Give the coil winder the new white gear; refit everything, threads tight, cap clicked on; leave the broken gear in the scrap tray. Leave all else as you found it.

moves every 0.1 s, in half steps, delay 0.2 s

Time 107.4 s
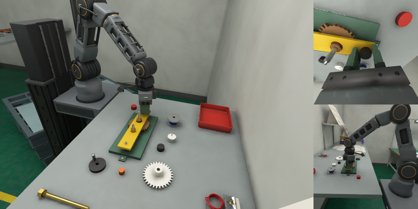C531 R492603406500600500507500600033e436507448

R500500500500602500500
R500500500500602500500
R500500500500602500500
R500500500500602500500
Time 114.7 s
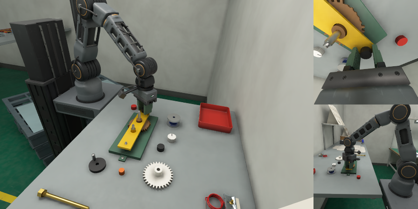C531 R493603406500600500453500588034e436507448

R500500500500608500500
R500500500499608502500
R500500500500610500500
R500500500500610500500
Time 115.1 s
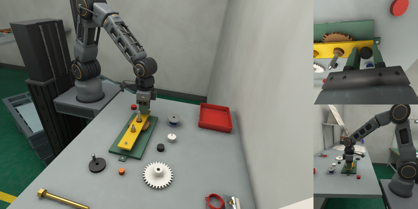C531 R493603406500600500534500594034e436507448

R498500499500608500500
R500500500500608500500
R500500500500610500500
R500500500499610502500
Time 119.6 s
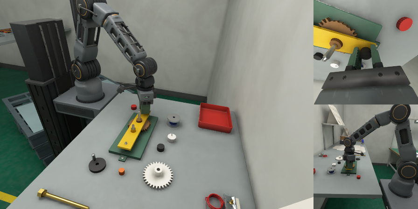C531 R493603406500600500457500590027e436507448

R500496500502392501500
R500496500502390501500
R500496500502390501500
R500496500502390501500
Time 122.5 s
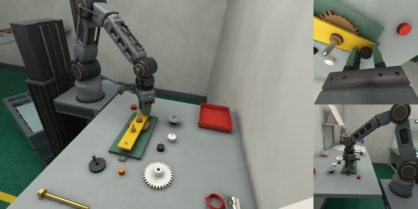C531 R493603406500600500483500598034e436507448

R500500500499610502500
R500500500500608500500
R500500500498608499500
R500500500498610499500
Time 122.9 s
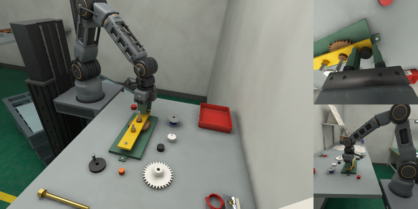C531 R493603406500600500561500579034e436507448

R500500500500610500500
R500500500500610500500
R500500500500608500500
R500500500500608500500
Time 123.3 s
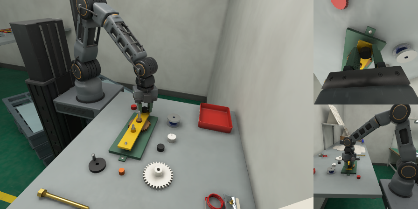C531 R493603406500600500600500508034e436507448

R500500500498610499500
R500500500498610499500
R500500500500610500500
R500500500500610500500
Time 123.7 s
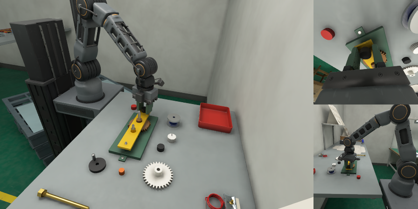C531 R493603406500600500573500432034e436507448

R500502500500610500500
R500500500500610500500
R500500500499608502500
R500500500499584502500
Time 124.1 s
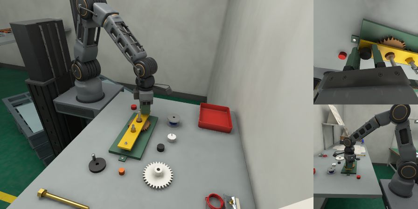C531 R493603406500600500509500400034e436507448

R500500500500540500500
R500500500500510500500
hold
R500500500500500500466
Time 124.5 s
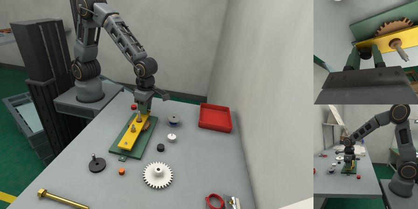C531 R493603406500600500461500408034e436507447

hold
hold
hold
hold
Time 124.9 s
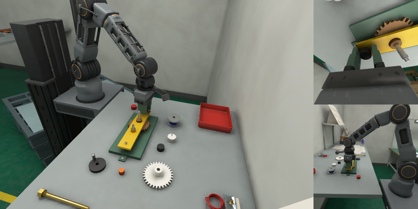C531 R493603406500600500460500408028e436507447

hold
R500500500500474500500
R500500500500430500500
R500500500500400500500
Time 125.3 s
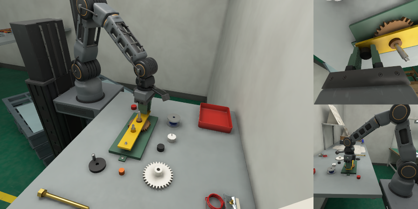C531 R493603406500600500463500407027e436507447

R500500500501392498500
R500500500501392498500
R500498500502392501500
R500498500502390501500
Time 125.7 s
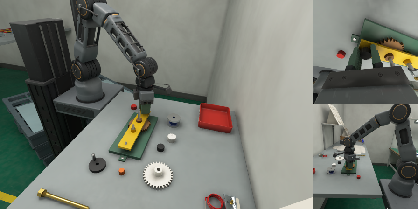C531 R493603406500600500544500410027e436507448

R501498498502390501500
R501498498502390501500
R501498498502390501500
R501498498502390501500
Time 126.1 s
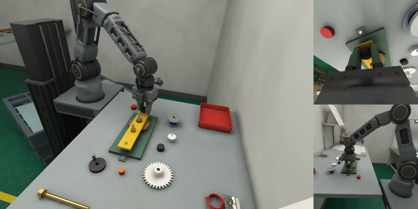C531 R493603406500600499596499473027e436507448

R501498498502392501500
R501498498502392501500
R501498498502390501500
R501498498500390500500
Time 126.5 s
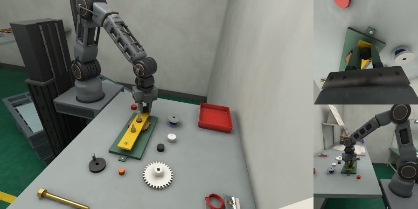C531 R493603406500600500585500552027e436507448

R501498498500390500500
R501498498500390500500
R501498498500392500500
R501498498500392500500
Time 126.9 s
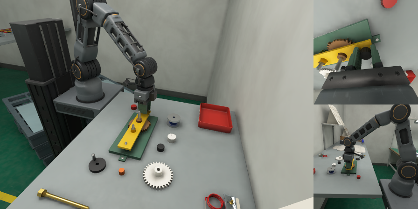C531 R493603406500600500517500598027e436507448

R501498498500390500500
R501496498502390501500
R501496498502390501500
R500496500502390501500
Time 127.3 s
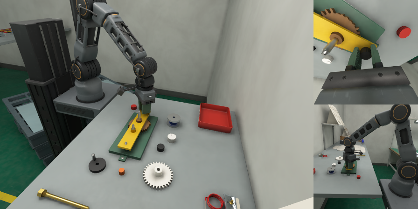C531 R493603406500600500439500579027e436507448

R500496500502390501500
R500496500502392501500
R500496500502390501500
R500496500502390501500
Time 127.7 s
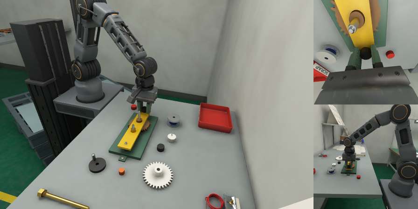C531 R493603406500600500400500508027e436507448

R500496500502390501500
R500496500500416500500
R500496500500460500500
hold
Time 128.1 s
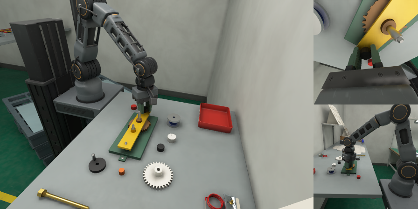C531 R493603406500600500419500442027e436507448

hold
R500496500500500500510
R500496500500500500506
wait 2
R500500500500508500500
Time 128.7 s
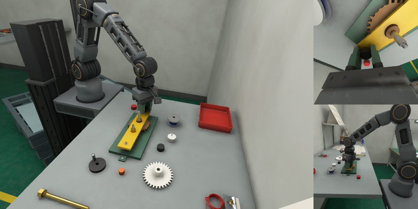C531 R493603406500600500425500434029e436507448

R500502500500546500500
R500500500500586500500
R500500500500604500500
R500500500500608500500
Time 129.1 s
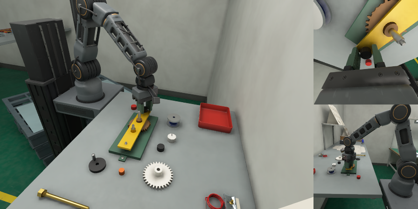C531 R493603406500600500411500454033e435507448

R500500500499608502500
R500500500499608502500
R500500500500608500500
R500500500500608500500
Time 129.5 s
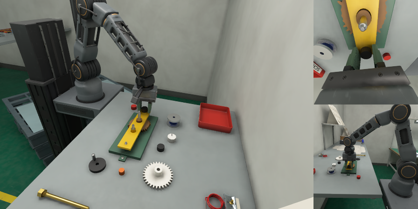C531 R493602406500600500406500533033e436507448

R500500500500608500500
R500502500498608499500
R500502500498608499500
R500500500500608500500
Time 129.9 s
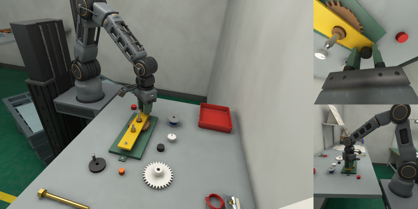C531 R493603406500600500451500587033e436507448

R500500500500606500500
R500500500500608500500
R500500500500608500500
R500500500500608500500
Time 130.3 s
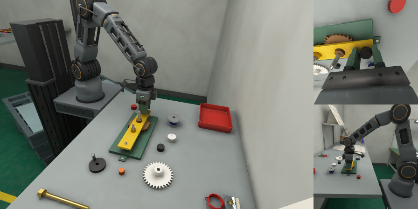C531 R493603406500600500540500592033e436507448

R500500500500608500500
R500500500500608500500
R500500500500608500500
R500500500499608502500
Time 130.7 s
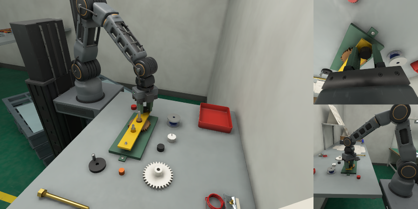C531 R493603406500600500594500533033e436507448

R500500500499608502500
R500500500498606499500
R500500500498608499500
R500500500500608500500
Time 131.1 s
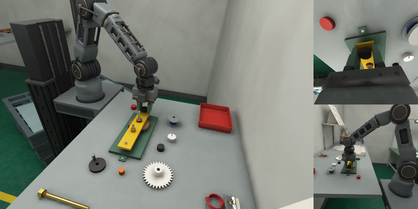C531 R493603406500600500588500453033e436507448

R500500500500608500500
R500500500498608499500
R500500500498608499500
R500500500500600500500
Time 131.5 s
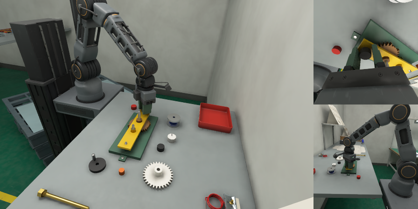C531 R493603406500600500526500403033e436507448

R500500500500564500500
hold
hold
R500500500500500500467
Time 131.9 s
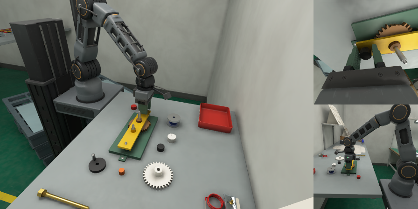C531 R493603406500600500469500405033e436507448

hold
hold
hold
hold
hold
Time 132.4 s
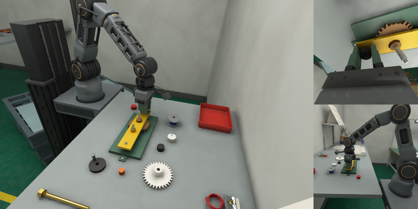C531 R493603406500600500467500405027e436507448

R500500500500492500500
R500500500500456500500
R500500500500416500500
R500500500502400501500
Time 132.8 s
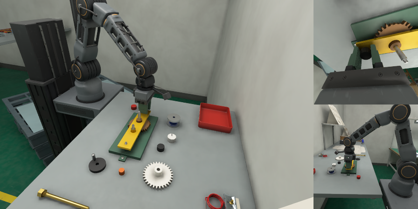C531 R493603406500600500474500403027e436507448

R500500500502396501500
R498500499502396501500
R498498499502396501500
R498498499502396501500
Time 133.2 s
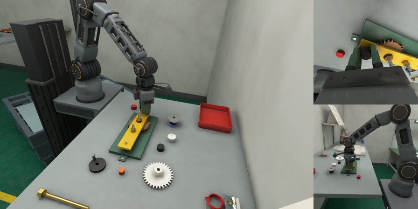C531 R493603406500600500539500408027e436507448

R501498498502396501500
R501498498502396501500
R501498498502396501500
R501498498502396501500
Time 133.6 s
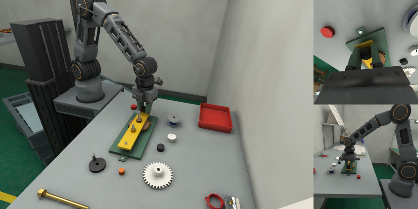C531 R493603407501600500596499472027e435507448

R501498498502396501500
R501498498500396500500
R501498498500396500500
R501498498500396500500
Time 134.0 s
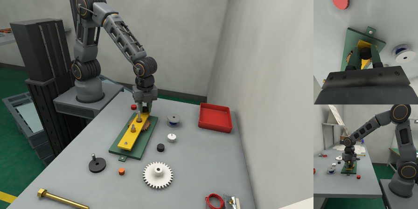C531 R493603407500600500587499549027e435507448

R501498498500396500500
R501498498500396500500
R503498499500396500500
R503496499500398500500
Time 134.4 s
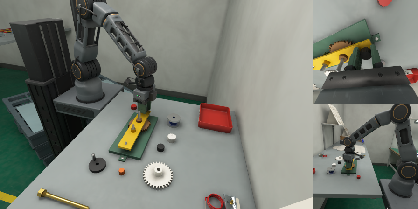C531 R492603406500600500526500596027e435507448

R503496499500396500500
R503496499502396501500
R503496499502396501500
R502496501502396501500
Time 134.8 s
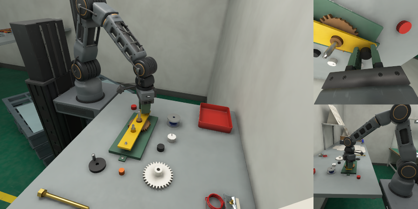C531 R492603406500600500450500587027e435507448

R502496501502396501500
R502496501502396501500
R502496501502402501500
R500498500502440501500
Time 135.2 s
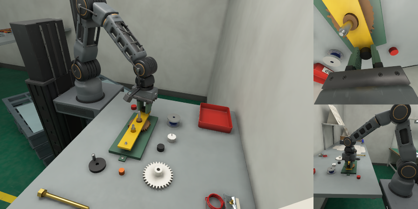C531 R493603406500600500406500535027e435507448

hold
R500500500500498500500
hold
R502498501
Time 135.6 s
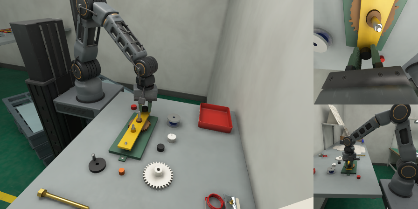C531 R493602406500600500401500489027e436507448

R508484507500502500500
R518474517500506500500
R539488537500512500500
R560514552500516500500
R566534557500518500500
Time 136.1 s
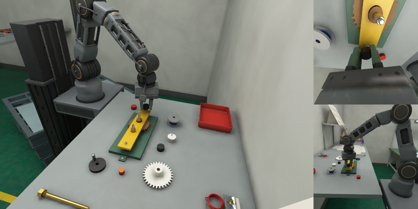C531 R496599409500600500400500493027e436507449

R561544554500516500500
R546550541501512498500
R527554525501508498500
R512544512
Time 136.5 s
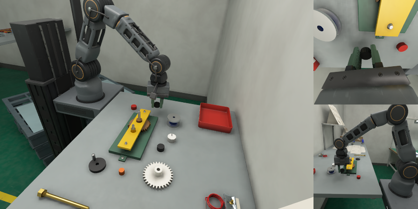C531 R509606421499600500400499505027e447511450

R503532502
R500516500
hold
hold
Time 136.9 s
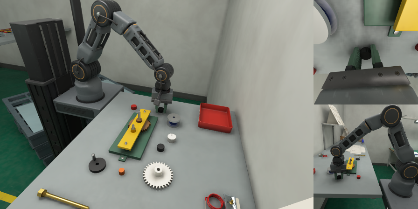C531 R512615423500600500400500507027e451514449

R500502500500500500511
hold
hold
hold
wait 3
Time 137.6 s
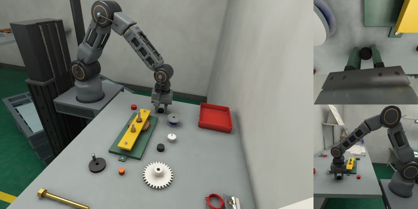C531 R512615423500600500400500508038e451514449

hold
R498476499
R497452494500502500526
R485440475500504500500
R471438451500506500500
